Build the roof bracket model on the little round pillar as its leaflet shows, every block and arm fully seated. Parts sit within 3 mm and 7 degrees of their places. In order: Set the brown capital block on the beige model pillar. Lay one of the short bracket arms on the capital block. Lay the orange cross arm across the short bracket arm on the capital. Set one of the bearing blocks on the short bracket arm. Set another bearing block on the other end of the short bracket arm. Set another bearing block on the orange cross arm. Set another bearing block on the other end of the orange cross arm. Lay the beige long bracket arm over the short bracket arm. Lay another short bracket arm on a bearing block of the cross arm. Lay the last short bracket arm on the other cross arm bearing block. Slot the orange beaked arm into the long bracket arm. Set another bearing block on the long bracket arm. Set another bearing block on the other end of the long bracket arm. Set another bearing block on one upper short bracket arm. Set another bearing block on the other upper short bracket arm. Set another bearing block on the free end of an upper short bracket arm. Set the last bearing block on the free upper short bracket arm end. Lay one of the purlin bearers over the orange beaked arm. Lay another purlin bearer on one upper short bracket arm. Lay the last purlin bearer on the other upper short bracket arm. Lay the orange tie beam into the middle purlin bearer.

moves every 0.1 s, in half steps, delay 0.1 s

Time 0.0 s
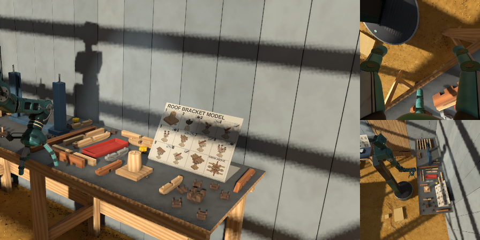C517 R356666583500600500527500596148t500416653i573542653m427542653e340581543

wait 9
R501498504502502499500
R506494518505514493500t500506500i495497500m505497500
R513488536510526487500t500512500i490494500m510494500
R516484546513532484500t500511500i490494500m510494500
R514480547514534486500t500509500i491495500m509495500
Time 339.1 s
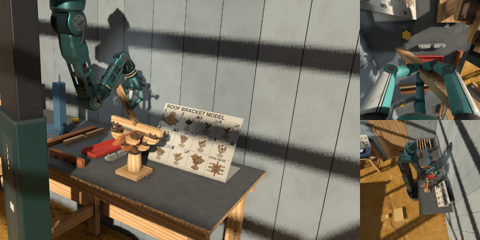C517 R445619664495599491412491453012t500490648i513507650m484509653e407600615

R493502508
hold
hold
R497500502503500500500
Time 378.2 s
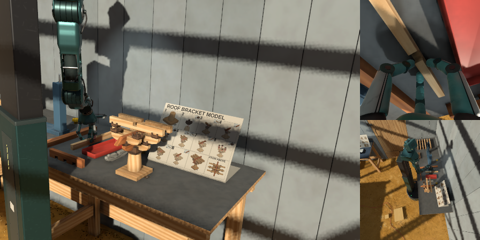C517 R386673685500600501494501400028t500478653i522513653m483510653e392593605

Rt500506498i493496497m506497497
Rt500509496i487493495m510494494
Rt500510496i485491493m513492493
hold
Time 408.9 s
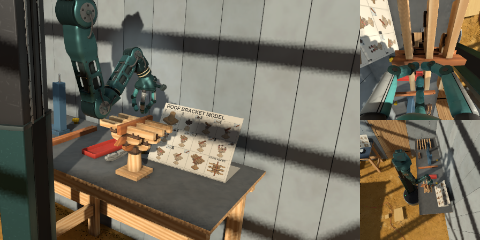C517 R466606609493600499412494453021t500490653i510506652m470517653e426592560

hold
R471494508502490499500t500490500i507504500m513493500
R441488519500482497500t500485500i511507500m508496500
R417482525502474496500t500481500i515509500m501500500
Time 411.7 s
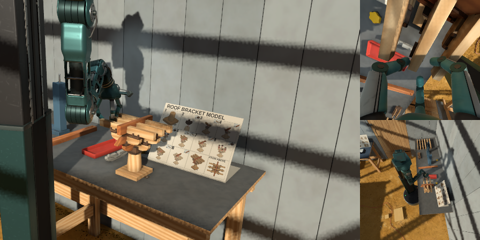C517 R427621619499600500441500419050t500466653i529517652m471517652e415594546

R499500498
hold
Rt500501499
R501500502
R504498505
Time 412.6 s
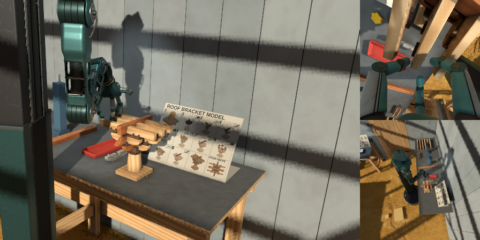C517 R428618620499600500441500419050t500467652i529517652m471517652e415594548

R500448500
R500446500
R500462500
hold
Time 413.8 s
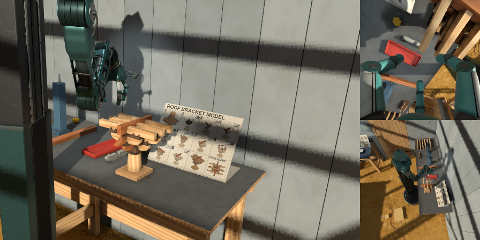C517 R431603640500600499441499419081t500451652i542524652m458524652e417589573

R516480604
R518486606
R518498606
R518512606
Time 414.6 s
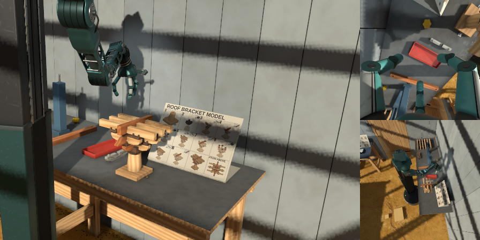C517 R438608680500600498441499419084t500450652i544525652m456525652e421570602

R501544504
R500520500
R500502500502500499500
hold
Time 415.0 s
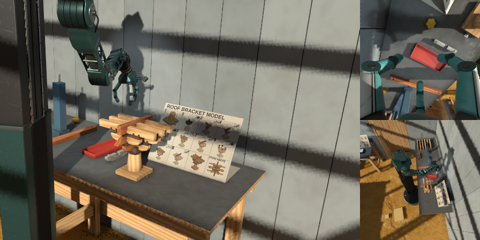C517 R438615681500600500441500419084t500450652i544525652m456525652e421570603

hold
hold
hold
hold
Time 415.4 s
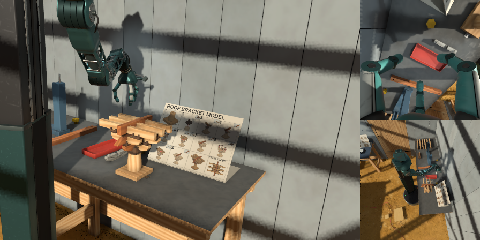C517 R438615681500600500441500419084t500450652i544525652m456525652e421570603

hold
hold
hold
hold
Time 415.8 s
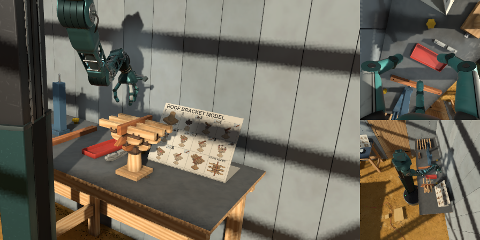C517 R438615681500600500441500419084t500450652i544525652m456525652e421570603

done
